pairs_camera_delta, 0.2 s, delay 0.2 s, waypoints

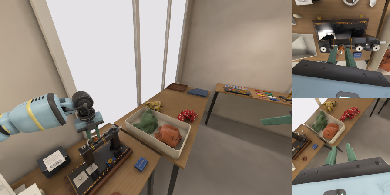R 415 79 324, -16 36 92, 97 -9 21, 30. L -270 201 507, 0 90 44, 78 -28 56, 25. Base. Camera 1465, 0 -89 -45

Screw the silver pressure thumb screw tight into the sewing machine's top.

R: position x=+0 y=+0 z=+0 rotation rx=-0.1 ry=-0.3 rz=+0.2 | L: position x=+1 y=-49 z=-25 rotation rx=+0.2 ry=+0.0 rz=-0.5 | base forward=+0 left=+0 turn_left=+0.0
